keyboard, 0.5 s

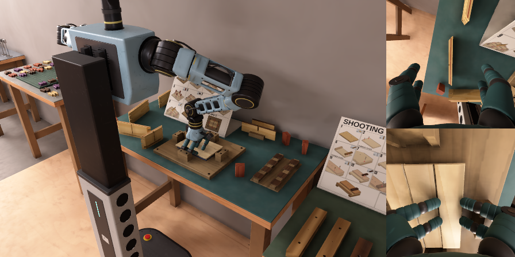R -14 756 1131, 0 100 0, -66 0 -75, 28, tips 19 -22 108, 19 22 109, -19 22 109, -19 -22 109. L -325 589 1573, 0 100 0, 91 0 -40, 112, tips 19 64 131, 19 -64 131, -19 -64 131, -19 64 131. Base. Camera 781, -2 49 87, 100 4 0

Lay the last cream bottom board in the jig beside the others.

R> a1 s2 z3 thumb 0 -7 3 index 0 13 7 middle 0 11 6 ring 0 -12 6 L> f23 w1 x43 thumb 0 -18 0 index 0 16 0 middle 0 16 0 ring 0 -16 0
